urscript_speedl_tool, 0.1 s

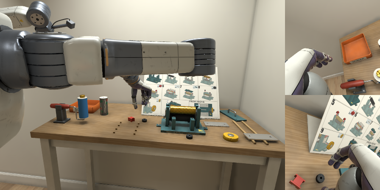R -10 241 790, 3 100 4, 65 -5 76, 47, tips 15 16 125, 24 77 126, 7 78 125, -10 40 66, -22 39 59. L -375 59 760, 0 100 0, 16 0 -99, 96, tips 15 12 123, 21 -106 124, 4 -106 125, -13 -107 122, -28 -104 102. Base. Camera 335, 0 24 97, 100 -1 0

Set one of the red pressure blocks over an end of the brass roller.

speedl(in_tool([0.133, -0.074, 0.111, 0.17, -0.07, 0.41]), a=5) # right
rq_move(132) # right
set_thumb([0.000, 0.000, 0.000]) # right
set_index([0.000, 0.000, 0.000]) # right
set_middle([0.000, 0.000, 0.000]) # right
set_ring([0.000, 0.000, 0.000]) # right
set_little([0.000, 0.000, 0.000]) # right
speedl(in_tool([0.000, 0.000, 0.000, 0.00, 0.00, 0.00]), a=5) # left
rq_move(0) # left
set_thumb([0.000, 0.000, 0.000]) # left
set_index([0.000, 0.000, 0.000]) # left
set_middle([0.000, 0.000, 0.000]) # left
set_ring([0.000, 0.000, 0.000]) # left
set_little([0.000, 0.000, 0.000]) # left
set_base([0.000, 0.000, 0.00])
